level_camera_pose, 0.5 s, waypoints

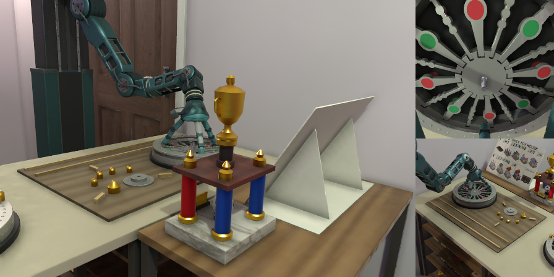R -35 301 1102, 0 100 0, -28 0 96, 148, tips 0 -106 140, 89 51 144, -89 51 145. Base. Camera 353, 1 24 97, 100 -5 0
R491575526500600500472500596148t500500500i500500500m500500500 B500500500

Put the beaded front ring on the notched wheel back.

Rt500508505i497498500m491505491
